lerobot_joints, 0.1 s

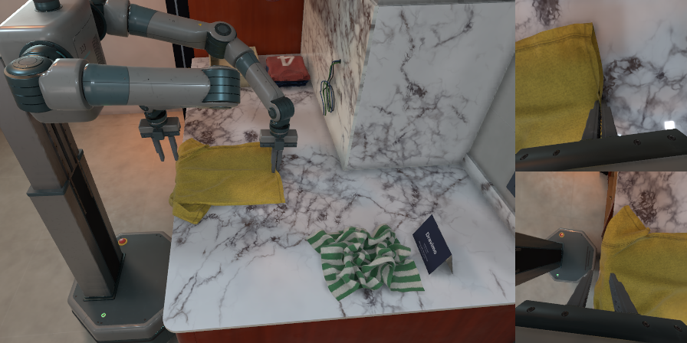R joints 87 0 -127 136 52 -67 58, 286 21 77, 5 10 -99, 100 -2 5, 39. L joints 78 4 -111 59 93 -67 -34, 673 2 14, -5 0 -100, 100 0 -5, 3. Torso joints 884. Base. Camera 551 -1078 959, 4 75 -66, 100 -6 -1
{"right_j1.pos": 87.3, "right_j2.pos": -0.4, "right_j3.pos": -127.1, "right_j4.pos": 136.1, "right_j5.pos": 52.3, "right_j6.pos": -66.6, "right_j7.pos": 57.6, "right_grip.pos": 30, "left_j1.pos": 77.7, "left_j2.pos": 4.1, "left_j3.pos": -110.8, "left_j4.pos": 58.9, "left_j5.pos": 92.6, "left_j6.pos": -66.7, "left_j7.pos": -33.9, "left_grip.pos": 3, "t1.pos": 884.2, "forward.pos": 0.0, "left.pos": 0.0, "turn_left.pos": 0.0}

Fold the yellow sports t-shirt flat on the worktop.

{"right_j1.pos": 87.9, "right_j2.pos": 4.1, "right_j3.pos": -125.9, "right_j4.pos": 136.1, "right_j5.pos": 54.1, "right_j6.pos": -66.1, "right_j7.pos": 60.5, "right_grip.pos": 30, "left_j1.pos": 78.1, "left_j2.pos": 4.4, "left_j3.pos": -111.5, "left_j4.pos": 60.4, "left_j5.pos": 90.2, "left_j6.pos": -64.8, "left_j7.pos": -31.8, "left_grip.pos": 3, "t1.pos": 884.2, "forward.pos": 0.1, "left.pos": 0.0, "turn_left.pos": 0.0}
